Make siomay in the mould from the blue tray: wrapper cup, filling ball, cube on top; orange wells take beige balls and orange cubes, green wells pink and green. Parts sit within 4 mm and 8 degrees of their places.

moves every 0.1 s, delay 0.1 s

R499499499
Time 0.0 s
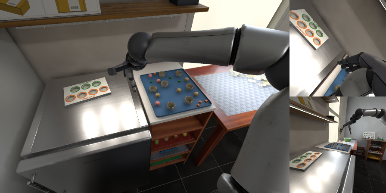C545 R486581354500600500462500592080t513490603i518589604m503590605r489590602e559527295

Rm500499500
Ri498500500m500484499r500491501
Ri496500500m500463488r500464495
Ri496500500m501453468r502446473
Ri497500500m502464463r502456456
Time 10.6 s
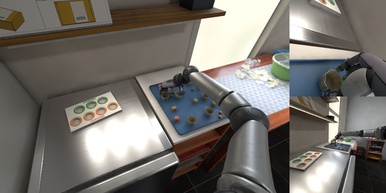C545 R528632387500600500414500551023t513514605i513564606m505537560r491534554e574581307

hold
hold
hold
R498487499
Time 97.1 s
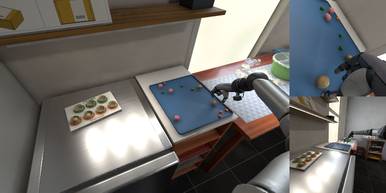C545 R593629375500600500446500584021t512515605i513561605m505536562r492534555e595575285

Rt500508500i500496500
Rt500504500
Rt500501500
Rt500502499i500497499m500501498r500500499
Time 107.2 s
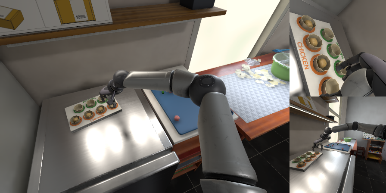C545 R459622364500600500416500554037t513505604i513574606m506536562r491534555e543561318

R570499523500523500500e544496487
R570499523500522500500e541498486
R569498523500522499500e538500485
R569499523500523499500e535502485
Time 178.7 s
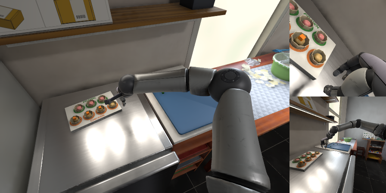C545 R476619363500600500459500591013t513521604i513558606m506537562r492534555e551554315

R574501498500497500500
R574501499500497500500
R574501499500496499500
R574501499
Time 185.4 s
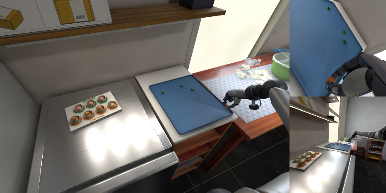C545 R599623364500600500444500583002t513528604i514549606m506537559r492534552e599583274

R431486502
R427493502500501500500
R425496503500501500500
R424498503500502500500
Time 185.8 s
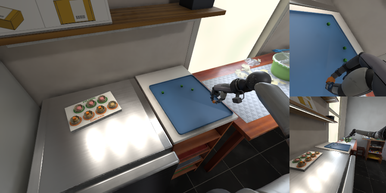C545 R578618365500600500445500583002t513528604i514549606m506537559r492534552e599582274

R424498503t501504500
R424498502
R424498502500501501500
R424498502t501503499i500497499
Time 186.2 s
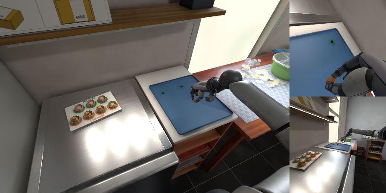C545 R554618366501600500446501584002t513528605i514549606m506537559r492534552e597576281

R424498502501501501500t501502499
R424498502t500502499i500498499r500500501
R425498502500501500500m500500501
R425498503500501500500
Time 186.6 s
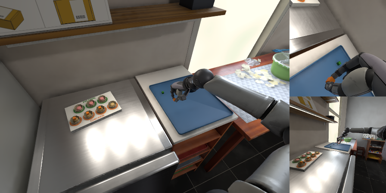C545 R533617367500600500447500585003t513527605i513549606m506537559r492534552e592569289

R424498503500502500500t500504499i500497499
R424498503e452476537
R424498502i500496499m500500499e448480535
R425498502500501501500t500504499r500500499e445484532
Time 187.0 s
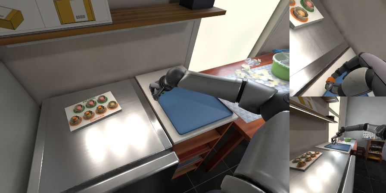C545 R509617368501600500448501586003t513528605i513549605m506537560r492534553e578559302

R425498502e442485528
R424498502500501501500e438489525
R424498502e437494521
R425500502501501500500e435498517
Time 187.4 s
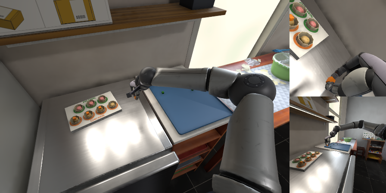C545 R483616370500600499449501586002t513528605i513549605m506537559r492534552e555554314

R431510501501501500500e437505514
R439521501e442511510
R457528500500501501500e457517508
R475529499
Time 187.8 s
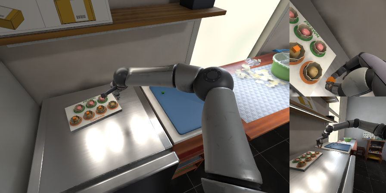C545 R462620371501600500450501587002t513528605i513549605m506537559r492534552e536556318

R490521499
hold
R499504499501500500500
hold
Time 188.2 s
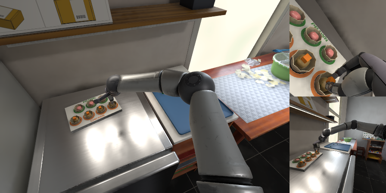C545 R457627371500600499451500587002t513528605i513549605m506537559r492534552e533559318

hold
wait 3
R500499498
R501499498
hold
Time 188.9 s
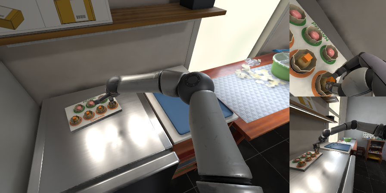C545 R457627371500600500451500587002t513528605i513549605m506537559r492534552e533559318

hold
hold
Rt500503499i500497499
Rt500501500i500499500
R500500499t500499500i500501500
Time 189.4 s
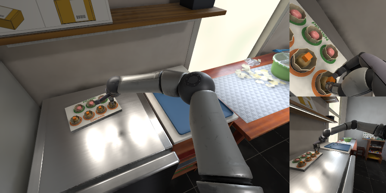C545 R458627371500600500451500587003t513528604i513549605m506537559r492534552e533559318

R500498499t500498500i500502500
R502488500t500496500i500503500
R508478502t500495500i499505500
R524474508499502502500t500489500i499513500m500500502r500500502
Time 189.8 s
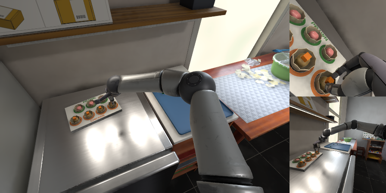C545 R459625371500600500451500587008t513524605i513552606m506537559r492534552e535558318

R542477515498504504500t500487500i500516500r500499503
R557486521497506506500m500500503e548502495
R565494524497506507500r500500502e552508493
R568499525497506507500e550513492
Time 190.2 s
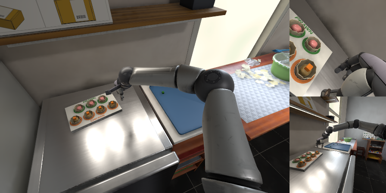C545 R474619377494600498455500589028t513512605i513568606m506537562r492534555e548557316

R569501525497507507500e546513490
R569502525497507507500e542515489
R570502525497507507500e538515488
R570503526497507507500e533516488
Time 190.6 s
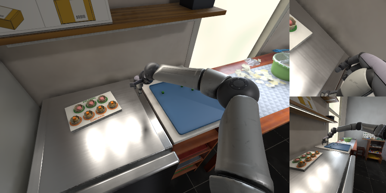C545 R496620385486599495462500593029t513511605i513568606m506537562r492534555e562561313

R570503526497507507500e527517490
R569505525497506507500e522518491
R566507524498506506500e517517492
R556511520499505505500e511518496
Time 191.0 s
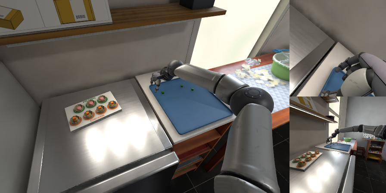C545 R517621394478597492469500595029t513511605i513568606m506537562r492534555e569567310

R542514515e505514498
R526511508
R512506504
hold
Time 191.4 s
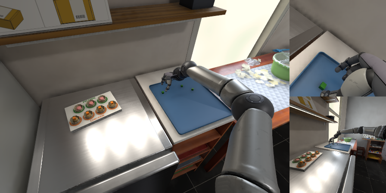C545 R528625398475597493471500596029t513511605i513568606m506537562r492534555e571570309

hold
hold
hold
R497511498t500509500i500492500
R494522497500499500500t500513500i500488500
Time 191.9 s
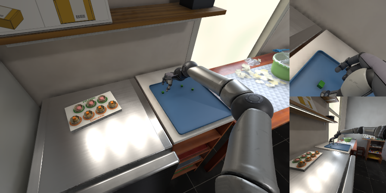C545 R528626398475597493471500596027t513512605i513567606m506537562r492534555e570570310

R493526497t500512500i500488500
R494522498500499500500t500511500i500487500
R496513498500499500500t500503499i500495499
Rt500503499i500495499m500500498r500500498
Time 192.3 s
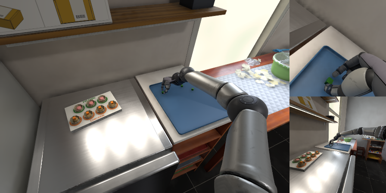C545 R527633397475597492470500596007t513525605i513553606m506537562r492534555e569573310

Rt500502500m499500500r500500501
Rt500503499i501495499r500500499
Rm500500499r500500499
Rm500500498r500500498
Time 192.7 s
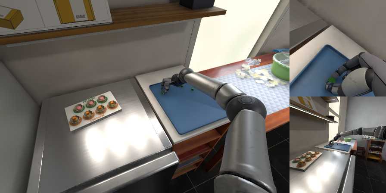C545 R526634397475597492470500595003t513527604i513549605m505537562r492534555e569573311

Ri500498500m500500497r500500498
Rt500502500
hold
Rr500500499
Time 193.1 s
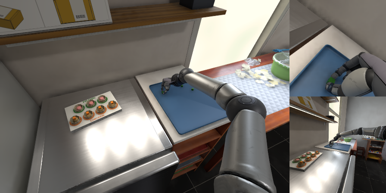C545 R526634397475597492470500595003t513527604i513549605m505537559r492534552e569573311

hold
hold
R499487499
R497474498
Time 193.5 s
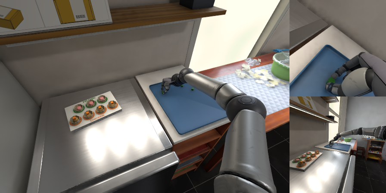C545 R526633397475597492470500595003t513527604i513549605m505537559r492534552e569573311

R485460495500499500500t500503499i500497499
R470455490
R453463485500498500500e494481502
R439475481500497500500e488485505
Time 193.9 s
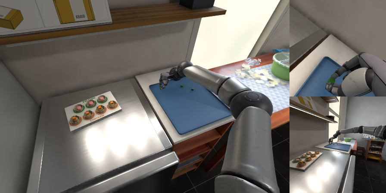C545 R521623396475597492469500595003t513527604i513549605m505537559r492534552e569569310

R431486479500496500500e481487508
R428492478500496500500e476489510
R427495477500496500500
R426497477500496500500
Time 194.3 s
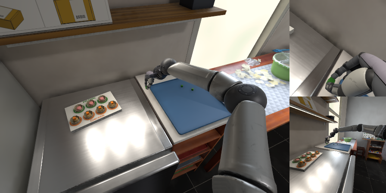C545 R500618390476597491466500594003t513527604i513549605m505537559r492534552e564564312

R426497477500496500500
R426497477500496500500e459491510
R426497477500496500500e456494509
R427497477500496500500e453497508
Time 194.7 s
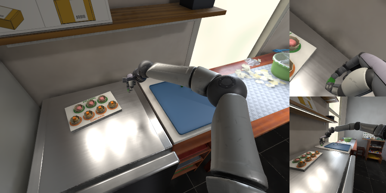C545 R473617382477597490461500592003t513527604i513549605m505537559r492534552e549560317

R426497477501496500500
R426497477501496501500
R426497477500496501500
R427497477500496500500
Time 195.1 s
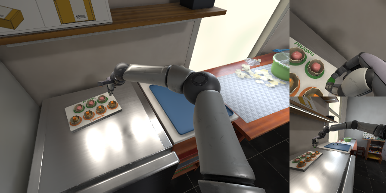C545 R450617375477597489457500590003t513527604i513549605m505537559r492534552e532559318

R426498476500496500500e440509493
R427500476501496500500e438514490
R431509478500496500500
R439519480
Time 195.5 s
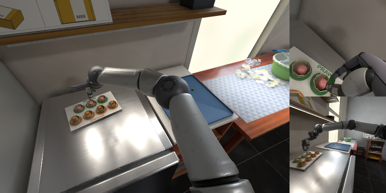C545 R430617369478597488453500588003t513527604i513549605m505537559r492534552e518561317

R457527486500498501500
R476529491
R490522496
hold
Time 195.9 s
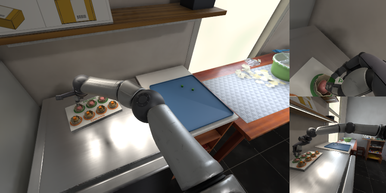C545 R417625365478597487451500587003t513527604i513549605m505537559r492534552e502569312

hold
hold
hold
hold
R501500499t501502500
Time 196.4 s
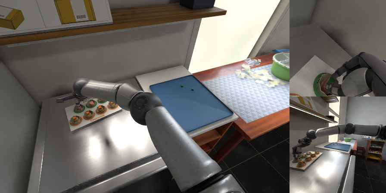C545 R416627365477596487451500587003t513527604i513549605m505537559r492534552e501571311

Rt500501500i500499500
Rt500499500i500501500
R500497499t500498500i500503500
R503488500t500497500i500504500
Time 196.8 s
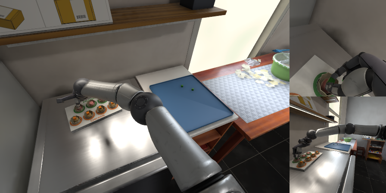C545 R416627365477596487451500587004t513526604i513549605m505537559r492534552e501571312

R509477501500501499500t500496500i499505500
R527473505500504499500t500488500i499514500m500500502r500500502e529476511
R545476509500508500500t500487500i499516500r500500503e545469514
R561485513500511500500m500500503e556471515
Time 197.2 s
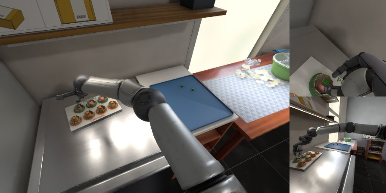C545 R419622366478597488452500588012t513521604i513555605m505537559r492534552e505567313

R569492515500513500500i500506500r500500502e559473511
R573497515500514500500e558476507
R573499515500515500500m500500501e556480503
R573501515500515500500e554485500
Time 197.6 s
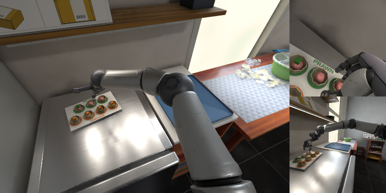C545 R439619371476597491464500593028t513511604i512568605m505537562r492534555e522558317

R573501515500515500500e552490498
R573501515500514500500e550493496
R573501515500514500500e549494493
R573501516499514500500e547497491
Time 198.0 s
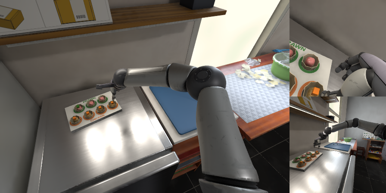C545 R463619376474597495480499598029t513511604i512568605m505537562r492534555e539553317

R573501515499515499500e545500490
R573501516500515499500e544502488
R572500516500515499500e542504487
R573501516500515500500
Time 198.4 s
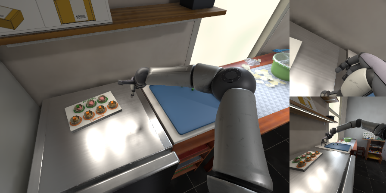C545 R486620382474597499496500600029t513511604i512568605m505537562r492534555e554553314

R572500516500514500500
R573501515500514500500
R572500515500515499500
R572501515500515499500
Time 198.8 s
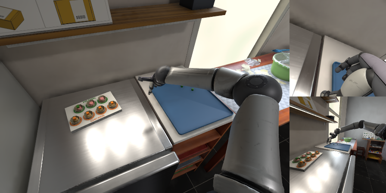C545 R510620388474596503512500599029t513511604i512568605m505537562r492534555e566555309

R572501516500515499500e525511486
R573501516500515500500e523513487
R573501516500515500500e519512489
R573501516500514500500e515511491
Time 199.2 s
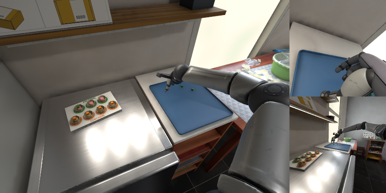C545 R533621393475597507529500596029t513511604i512568605m505537562r492534555e575558305

R572501516500514499500e510509494
R572503516500514499500e506509497
R569505516500514499500e502511500
R558510513501510500500
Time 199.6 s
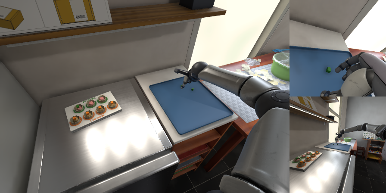C545 R556621399477597511543500590029t513511604i512568605m505537562r492534555e579561302

R544513510501507500500
R527511505
hold
hold
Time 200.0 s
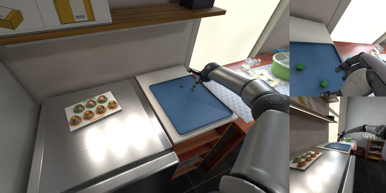C545 R572625402477597513552500586029t513511604i512568605m505537562r492534555e578565303

hold
R500499499
hold
R499501500t500504500i500496500
R496511500t500512500i500488500
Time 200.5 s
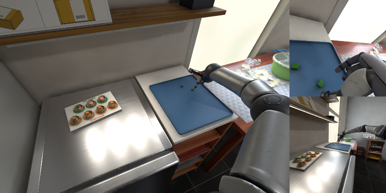C545 R574626403478597514552500585028t513511604i513567605m505537562r492534555e578565303

R494521502500501500500t500512500i500488500
R493524502500502500500t500511500i501487500
R494521502t500510500i500494500
R496513500t500503500i500494500
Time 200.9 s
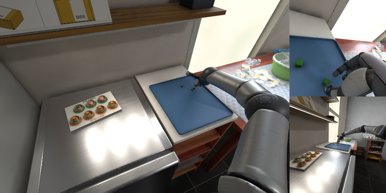C545 R572633404478597514553500585007t513525604i513553606m505537562r492534555e576567306

Rt500502500
R499502499i500497499
Rt500503499i501496498m500500498r500500499
Rt500501500i500498500m500499500r500500501
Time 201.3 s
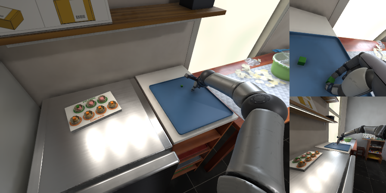C545 R572634404478597514554500584004t513526604i513550605m505537562r492534555e575567306

Rt500503499i500497499m500500499r500500499
Rm500500498r500500498
hold
Ri500497500m500500498r500500498
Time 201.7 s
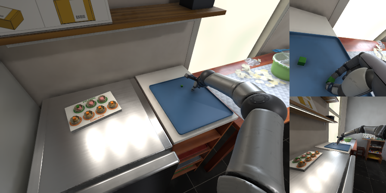C545 R572635404478597514554500584003t513527604i513549605m505537560r492534554e575567306

Rm500500498
hold
Rr500500499
R499497499
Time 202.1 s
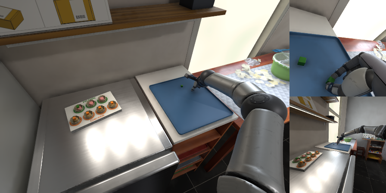C545 R572634404478597514554500584003t513527604i513548606m505537558r492534552e575567307

R499487499
R497475498
R486462496500497500500
R472456493500494500500
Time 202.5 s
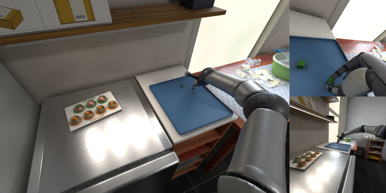C545 R571630404478597514553500585003t513527604i513548606m505537558r492534552e575566306

R455462489500490500500
R441474486500488499500e502486495
R433486485500486499500e498491499
R429493484500485500500
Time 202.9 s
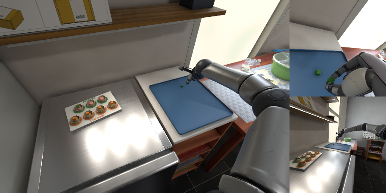C545 R557619401477597512544500590003t513527604i513548606m505537558r492534552e577560304

R428496484500484500500
R427497484500484500500
R427497484500484500500
R427497483500484500500
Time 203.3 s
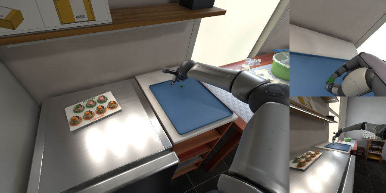C545 R531618396476597507526499597003t513527604i513548606m505537558r492534552e572557306

R428498483499484500500e477494512
R428498483499484501500i501496499
R428498483500484501500
R427497484500484501500
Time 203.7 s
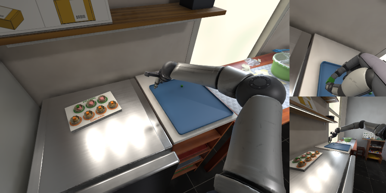C545 R511618391475597503511500599003t513527604i513548606m505537558r492534552e567555309

R427498484500484500500
R427497484500484500500e463499513
R427498484500484500500
R428498483500484500500
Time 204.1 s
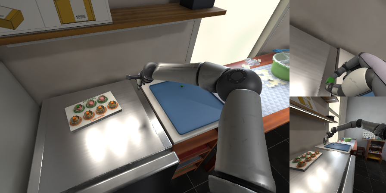C545 R488617386475597498493500600003t513527604i514548606m505537558r492534552e555553313

R428498483500484500500
R427497483500484500500
R427497483500484501500e454510507
R427498483500484501500e452514505
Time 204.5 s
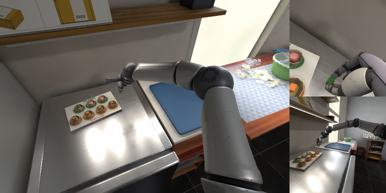C545 R462617380476597493474501596003t513527604i514548606m505537558r492534552e538554317

R428499483501484501500e450517503
R428501483501485500500e448521499
R433510484501486500500t501504500
R441520486500488500500
